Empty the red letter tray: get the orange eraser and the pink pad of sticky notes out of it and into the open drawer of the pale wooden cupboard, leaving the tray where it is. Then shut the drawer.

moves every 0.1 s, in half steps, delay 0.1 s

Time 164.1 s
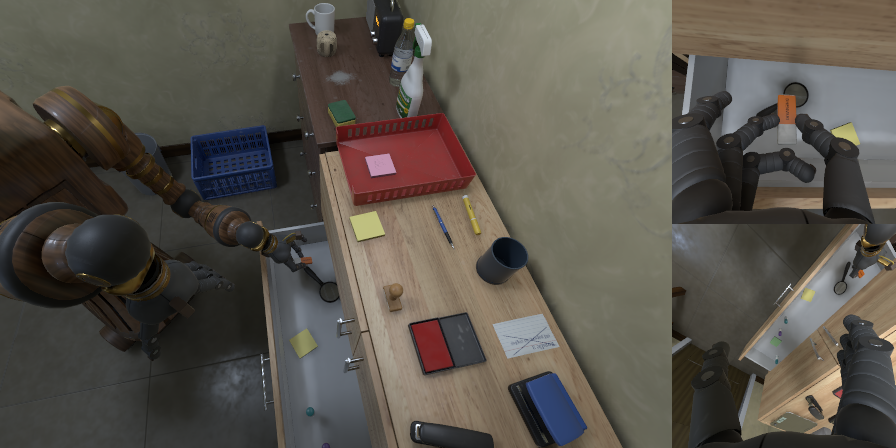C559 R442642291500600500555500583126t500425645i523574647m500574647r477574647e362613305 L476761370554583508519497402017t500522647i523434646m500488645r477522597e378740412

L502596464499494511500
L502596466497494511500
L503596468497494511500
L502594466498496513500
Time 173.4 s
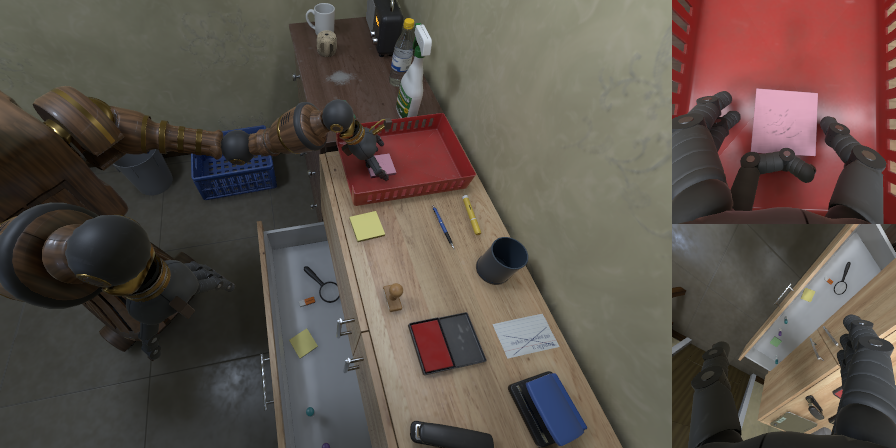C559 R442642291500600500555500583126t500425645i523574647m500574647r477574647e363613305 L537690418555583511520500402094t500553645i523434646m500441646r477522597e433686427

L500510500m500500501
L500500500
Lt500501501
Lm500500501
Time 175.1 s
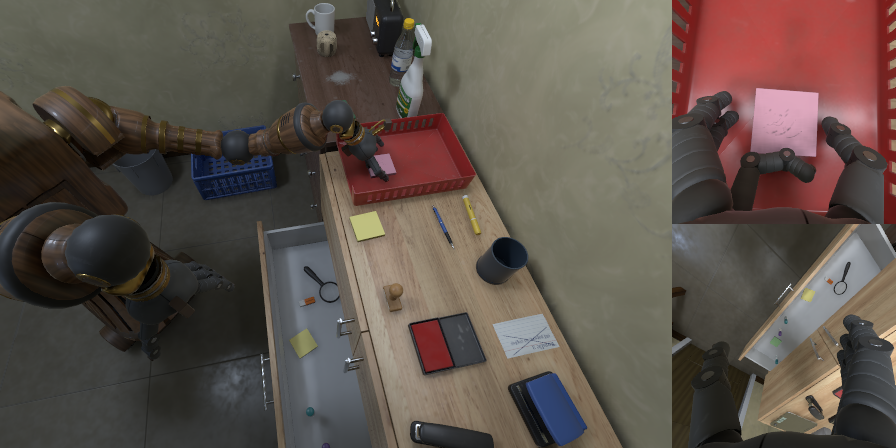C559 R442642291500600500555500583126t500425645i523574647m500574647r477574647e363613305 L537690418555583511520500402091t500548645i523434646m500440647r477522597e433686427

Lt500501500m500511501
Lt500488500
Lt500485499m500504501
hold
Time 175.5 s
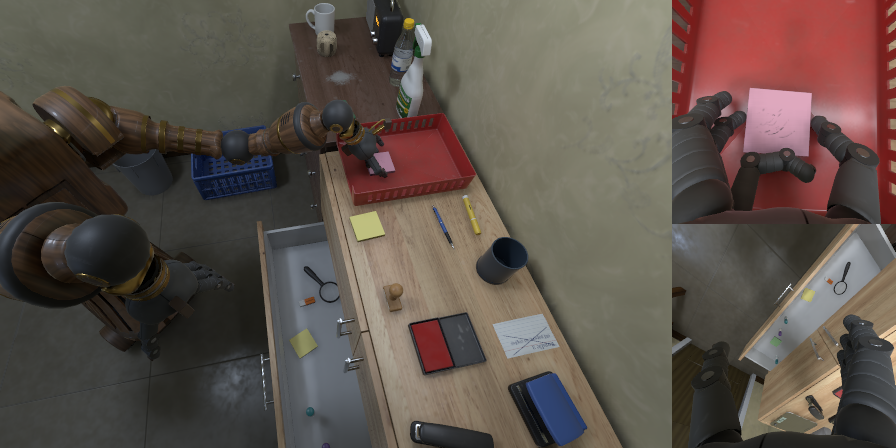C559 R442642291500600500555500583126t500425645i523574647m500574647r477574647e363613305 L537690418555583511520500402074t500540645i523434646m500448647r477522597e433686427

Lt500489499m500505501
Lt500493499m500509501
Lt500495499m500511501
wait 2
L492488500502502499500
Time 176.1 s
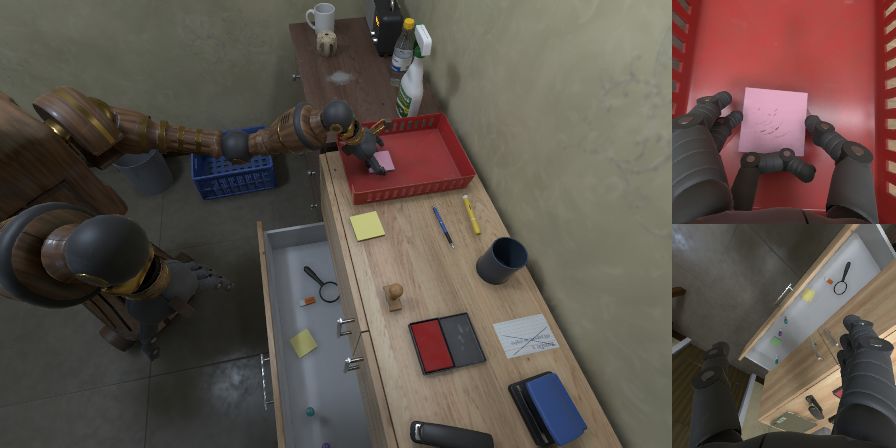C559 R442642291500600500555500583126t500425645i523574647m500574647r477574647e363613305 L537690418555583511520500402072t500534645i523434646m500445647r477522597e433686427

L480470497502504499500
L463450494501506498500
L443438490501508496500
L421448486498510494500
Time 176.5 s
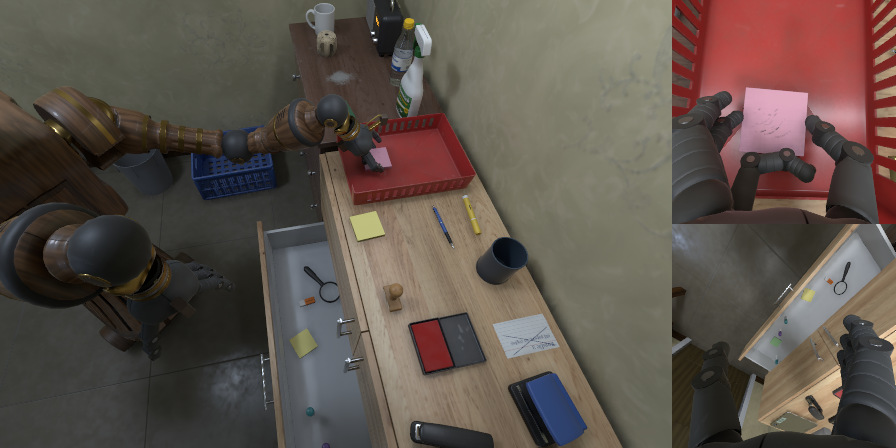C559 R442642291500600500555500583126t500425645i523574647m500574647r477574647e363613305 L531682417557582510517500401071t500534645i523434646m500445647r477522597e432687431

L405464482498510494500
L396482479501512496500
L393496477501512496500
L393508475499510498500
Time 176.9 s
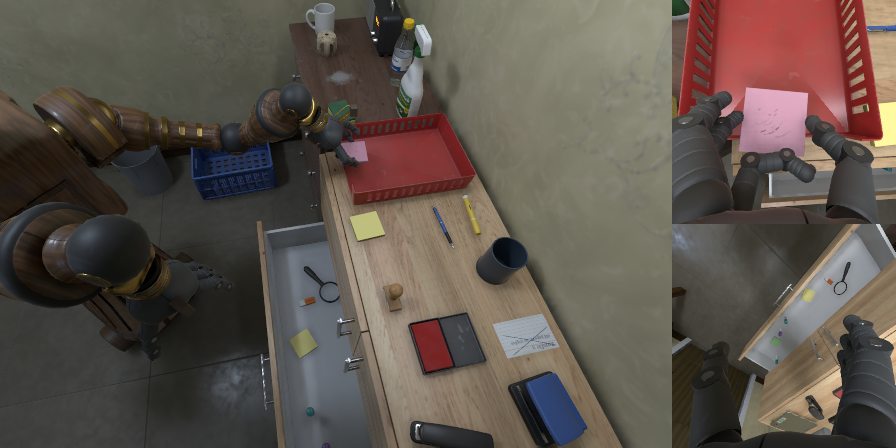C559 R442642291500600500555500583126t500425645i523574647m500574647r477574647e363613305 L510676412562578505508500400071t500534645i523434646m500445647r477522597e424692447

L394516473499510498500
L398526472500510500500
L402538471501510502500
L414556471501510502500
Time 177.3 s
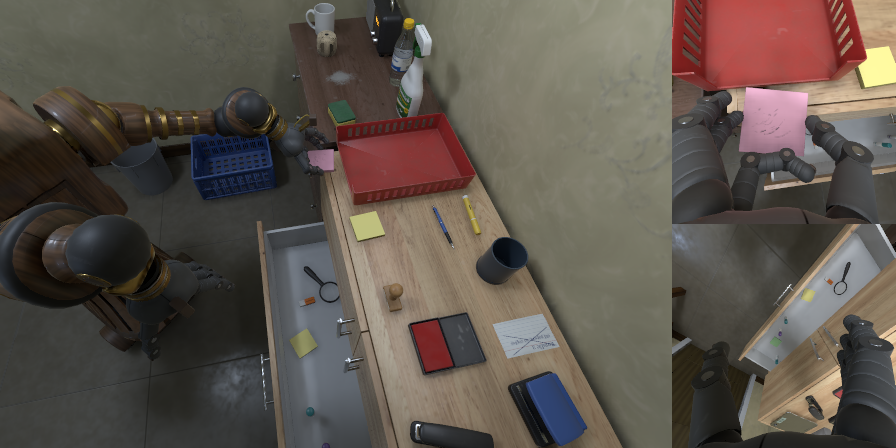C559 R442642291500600500555500583126t500425645i523574647m500574647r477574647e363613305 L490679407564577502502500400071t500534645i523434646m500445647r477522597e417690461

L427572472501510504500
L443586475501510504500
L458596477499510504500
L471602479500512506500
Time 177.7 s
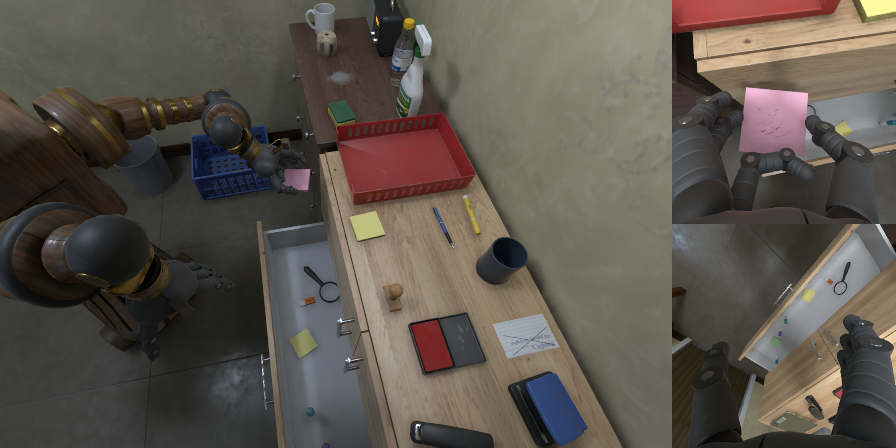C559 R442642291500600500555500583126t500425645i523574647m500574647r477574647e363613305 L472698400563578498494502400071t500534645i523434646m500445647r477522597e407686476

L480604483500512506500
L487604485500510506500
L492606488500510506500
L497606488500510506500
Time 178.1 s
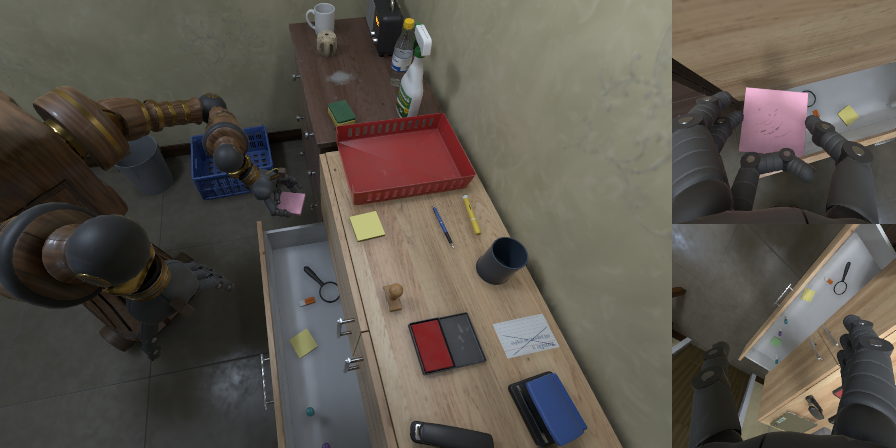C559 R442642291500600500555500583126t500425645i523574647m500574647r477574647e363613305 L468721396559580492485501401071t500534645i523434646m500445647r477522597e397701475

L497604488500510508500
L496604487500510508500
L496606487503508510500
L497606488503508510500
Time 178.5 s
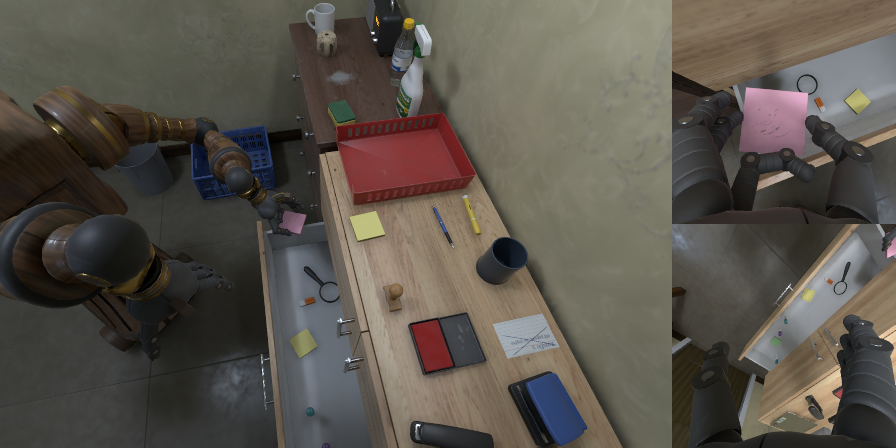C559 R442642291500600500555500583126t500425645i523574647m500574647r477574647e363613305 L468742394554583489478500402071t500534645i523434646m500445647r477522597e389715469

L497604488501510512500
L495604491504510513500
L493604492505510515500
L494604493505510517500
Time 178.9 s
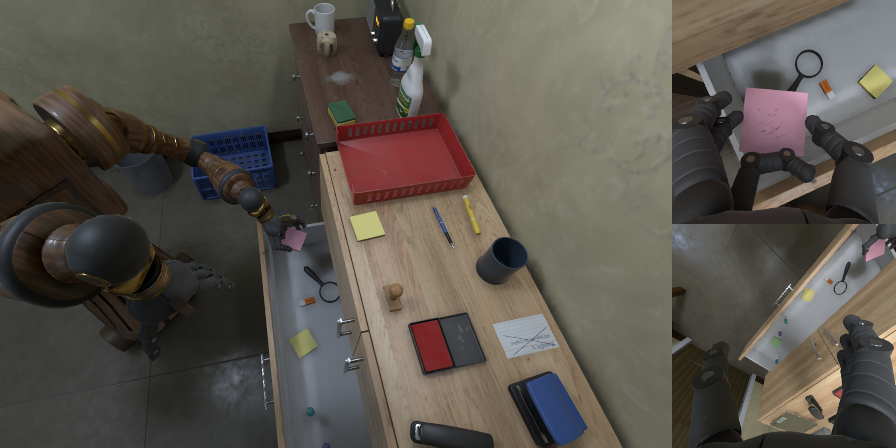C559 R442642291500600500555500583126t500425645i523574647m500574647r477574647e362613305 L467770391543589487470501404071t500534645i523434646m500445647r477522597e378730454

L493604496506508519500
L489602499506508521500
L485596505509508522500
L483580507508506519500
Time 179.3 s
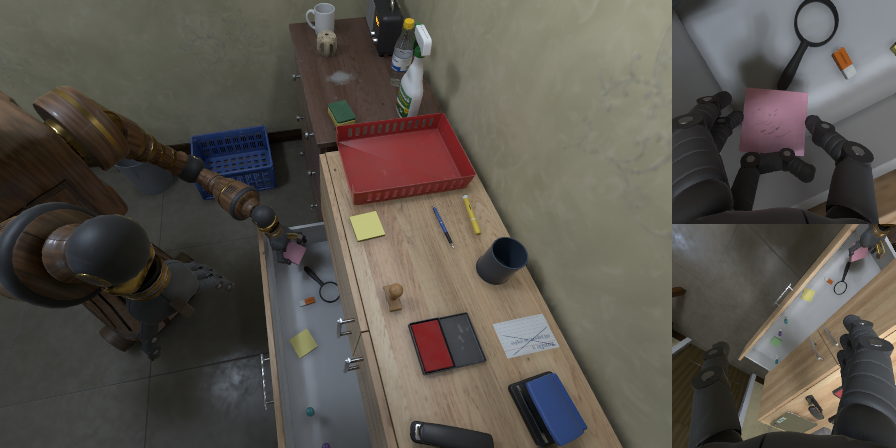C559 R442642291500600500555500583126t500425645i523574647m500574647r477574647e362613305 L464793391528595489464500407071t500534645i523434646m500445647r477522597e376736443

L484566509506506515500
L486546510505504511500
L490528507504502507500
L495512504
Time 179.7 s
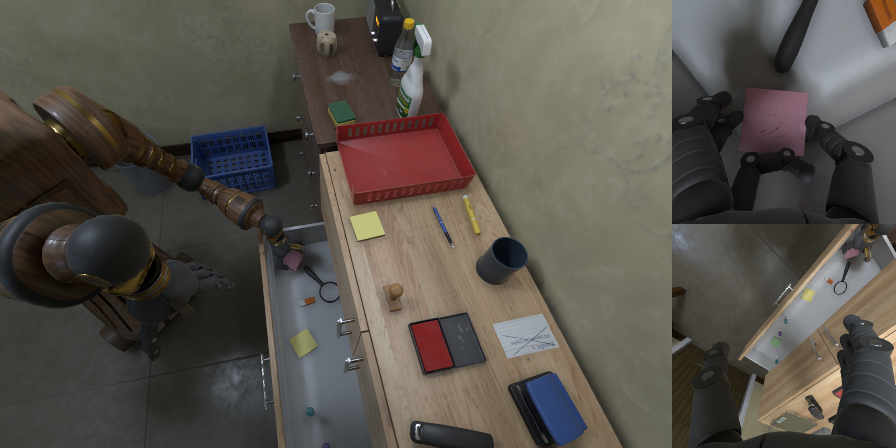C559 R442642291500600500555500583126t500425645i523574647m500574647r477574647e362613305 L461806392517598493460500408071t500534645i523434646m500445647r477522597e377737438

hold
L500498500
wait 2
L500502500
L500508500
